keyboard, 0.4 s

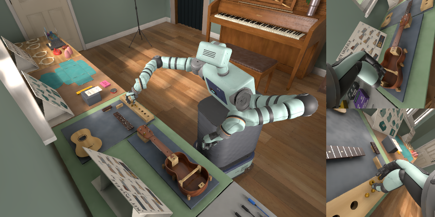R -285 931 1138, 0 100 0, -91 0 42, 21, tips 13 23 105, 20 56 105, 5 56 105. L 160 800 610, 0 100 0, 99 0 10, 0, tips 18 -37 68, 15 -41 105, 5 -37 62. Base. Camera 1003, -4 66 75, 100 7 0

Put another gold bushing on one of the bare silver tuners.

R> d1 f21 w1
